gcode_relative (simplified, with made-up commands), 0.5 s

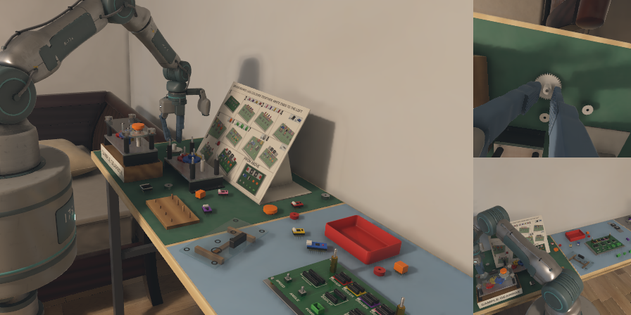R 414 545 846, 0 -1 -100, 95 31 0, 21. Base. Camera 467 -1031 1363, 10 93 -35, 99 -9 5

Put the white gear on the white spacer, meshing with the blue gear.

G91 G1 X0.2 Y-0.5 Z-22.9
